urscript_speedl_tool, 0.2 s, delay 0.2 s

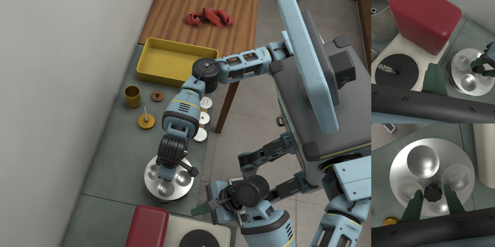R 5 983 350, -3 100 1, -31 0 -95, 41. L 88 886 193, -63 77 -10, -17 -1 99, 0. Base. Camera 1107, 6 87 49, 100 -6 0

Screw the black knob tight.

speedl(in_tool([0.000, 0.000, -0.002, -0.02, 0.02, -2.17]), a=5) # right
rq_move(159) # right
speedl(in_tool([0.000, 0.000, 0.000, 0.00, 0.00, 0.00]), a=5) # left
rq_move(255) # left
set_base([0.000, 0.000, 0.00])
